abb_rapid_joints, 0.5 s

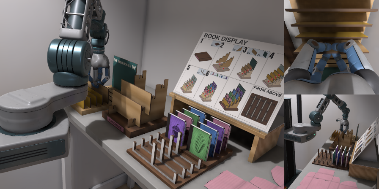R joints -26 -29 25 110 0 45 1, 420 379 87, 0 0 -100, 58 81 0, 5, tips 0 -12 155, 13 0 156, 0 12 157, -12 0 156. Torso joints 592. Base. Camera 2 -690 492, 50 79 -36, 86 -51 8
MoveAbsJ [-26.4,-28.7,24.9,110.2,-0.2,45.0,0.8], vmax, fine, tool0;
g_MoveTo 5.5;
Set_thumb [0.0,-12.5,155.3];
Set_index [12.5,0.0,156.1];
Set_middle [0.0,12.0,156.5];
Set_ring [-11.9,0.0,156.1];
Set_torso [592.2];
Set_base [0.0,0.0,0.0];

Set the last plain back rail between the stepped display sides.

MoveAbsJ [-24.6,-28.8,15.4,110.7,-0.2,53.9,-0.8], vmax, fine, tool0;
g_MoveTo 0.0;
Set_thumb [0.0,7.1,142.6];
Set_index [-20.2,0.0,131.2];
Set_middle [0.0,-21.9,130.4];
Set_ring [20.8,0.0,131.2];
